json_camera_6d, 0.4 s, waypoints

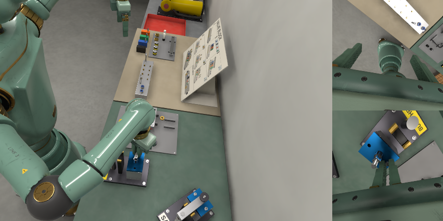R -103 149 757, -14 68 72, -81 -49 31, 8. L -193 -372 937, -13 63 76, 33 75 -57, 110. Base. Camera 1653, 13 -63 -76
{"right": {"position": [-0.103, 0.149, 0.757], "rotation": [-0.566, 0.545, -0.618, -0.813, -0.493, 0.309], "gripper": 0.008}, "left": {"position": [-0.193, -0.372, 0.937], "rotation": [0.935, -0.175, 0.309, 0.329, 0.754, -0.568], "gripper": 0.110}, "base": [0.000, 0.000, 0.000]}

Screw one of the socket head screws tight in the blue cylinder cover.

{"right": {"position": [-0.103, 0.150, 0.757], "rotation": [-0.555, 0.551, -0.622, -0.820, -0.486, 0.301], "gripper": 0.023}, "left": {"position": [-0.193, -0.372, 0.936], "rotation": [0.935, -0.175, 0.309, 0.329, 0.754, -0.568], "gripper": 0.110}, "base": [0.000, 0.000, 0.000]}
